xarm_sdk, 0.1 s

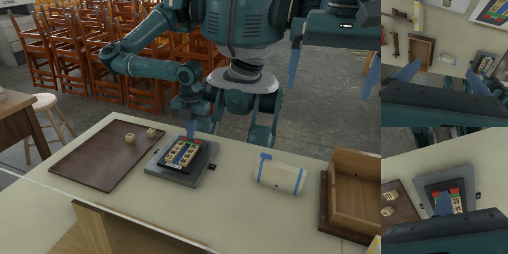R 344 -55 66, 0 -1 -100, 0 100 -1, 0. L 482 282 347, 0 0 -100, 0 -100 0, 110. Base. Camera 967 240 538, -76 -36 -54, -42 91 -2
right.set_servo_cartesian([344.0, -54.5, 65.6, -179.4, -0.3, -179.7])
right.set_gripper_position(0)
left.set_servo_cartesian([481.7, 281.5, 346.8, 180.0, 0.0, 0.0])
left.set_gripper_position(850)
base.move(0.0, 0.0, 0.0)

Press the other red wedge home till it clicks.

right.set_servo_cartesian([343.5, -33.7, 64.6, -179.3, -0.2, -179.7])
left.set_servo_cartesian([481.6, 281.6, 346.5, 180.0, 0.0, 0.0])
